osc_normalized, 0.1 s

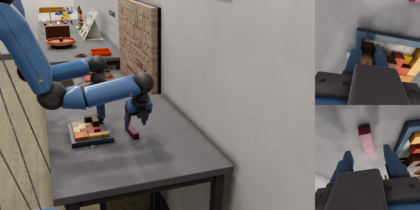R 509 -122 74, -4 47 -88, -100 -9 0, 61. L 397 37 60, 1 0 -100, 0 -100 0, 25. Base. Camera 192 -1384 653, 29 89 -36, 95 -31 0

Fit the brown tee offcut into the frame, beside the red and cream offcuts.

[-0.001, 0.013, -0.028, 0.000, 0.000, 0.000, 0.10, -0.004, -0.003, -0.019, 0.000, 0.000, 0.000, 1.00, 0.000, 0.000, 0.000]
